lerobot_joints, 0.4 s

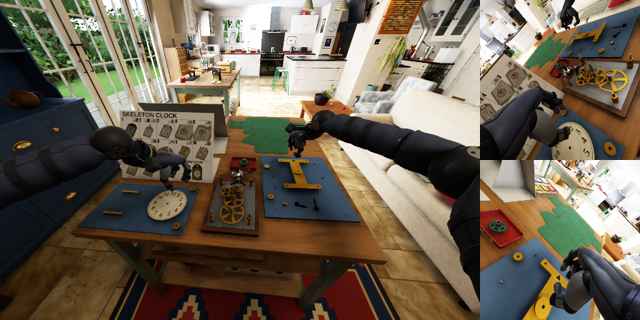R joints 100 29 -107 62 90 -49 23, 740 -193 107, 1 1 -100, 98 22 1, 14, tips 17 27 107, 17 67 107, 6 44 74, -10 40 66, -21 39 60. L joints 89 68 -79 120 81 -64 23, 497 229 137, 0 0 -100, -86 52 0, 33, tips 15 -23 124, 24 -71 125, 6 -71 125, -10 -41 66, -21 -39 60. Torso joints 575. Base. Camera 137 5 509, 80 5 -60, 6 -100 0
{"right_j1.pos": 99.9, "right_j2.pos": 29.4, "right_j3.pos": -106.7, "right_j4.pos": 61.5, "right_j5.pos": 89.7, "right_j6.pos": -48.5, "right_j7.pos": 23.3, "right_grip.pos": 14, "right_thumb_x.pos": 17.4, "right_thumb_y.pos": 26.6, "right_thumb_z.pos": 106.5, "right_index_x.pos": 17.4, "right_index_y.pos": 67.2, "right_index_z.pos": 107.5, "right_middle_x.pos": 6.5, "right_middle_y.pos": 43.7, "right_middle_z.pos": 73.7, "right_ring_x.pos": -10.2, "right_ring_y.pos": 40.1, "right_ring_z.pos": 66.0, "right_little_x.pos": -21.0, "right_little_y.pos": 38.7, "right_little_z.pos": 59.8, "left_j1.pos": 88.8, "left_j2.pos": 68.2, "left_j3.pos": -79.1, "left_j4.pos": 119.6, "left_j5.pos": 80.9, "left_j6.pos": -64.4, "left_j7.pos": 22.6, "left_grip.pos": 35, "left_thumb_x.pos": 14.7, "left_thumb_y.pos": -22.7, "left_thumb_z.pos": 124.2, "left_index_x.pos": 24.2, "left_index_y.pos": -70.9, "left_index_z.pos": 125.2, "left_middle_x.pos": 6.4, "left_middle_y.pos": -71.2, "left_middle_z.pos": 125.1, "left_ring_x.pos": -9.7, "left_ring_y.pos": -40.5, "left_ring_z.pos": 65.5, "left_little_x.pos": -21.0, "left_little_y.pos": -38.9, "left_little_z.pos": 59.6, "t1.pos": 575.5, "forward.pos": 0.0, "left.pos": 0.0, "turn_left.pos": 0.0}

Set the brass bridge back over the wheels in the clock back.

{"right_j1.pos": 95.1, "right_j2.pos": 24.0, "right_j3.pos": -104.9, "right_j4.pos": 41.0, "right_j5.pos": 90.8, "right_j6.pos": -49.9, "right_j7.pos": 19.7, "right_grip.pos": 15, "right_thumb_x.pos": 17.5, "right_thumb_y.pos": 26.6, "right_thumb_z.pos": 106.5, "right_index_x.pos": 17.4, "right_index_y.pos": 66.5, "right_index_z.pos": 107.4, "right_middle_x.pos": 6.5, "right_middle_y.pos": 44.3, "right_middle_z.pos": 73.1, "right_ring_x.pos": -10.3, "right_ring_y.pos": 40.1, "right_ring_z.pos": 65.8, "right_little_x.pos": -20.6, "right_little_y.pos": 38.6, "right_little_z.pos": 59.8, "left_j1.pos": 88.8, "left_j2.pos": 68.2, "left_j3.pos": -79.1, "left_j4.pos": 119.6, "left_j5.pos": 81.0, "left_j6.pos": -64.3, "left_j7.pos": 22.6, "left_grip.pos": 35, "left_thumb_x.pos": 14.9, "left_thumb_y.pos": -22.1, "left_thumb_z.pos": 124.2, "left_index_x.pos": 24.2, "left_index_y.pos": -70.4, "left_index_z.pos": 125.2, "left_middle_x.pos": 6.4, "left_middle_y.pos": -70.6, "left_middle_z.pos": 125.0, "left_ring_x.pos": -9.8, "left_ring_y.pos": -40.6, "left_ring_z.pos": 65.4, "left_little_x.pos": -21.3, "left_little_y.pos": -38.9, "left_little_z.pos": 58.9, "t1.pos": 575.6, "forward.pos": 0.0, "left.pos": 0.0, "turn_left.pos": 0.0}
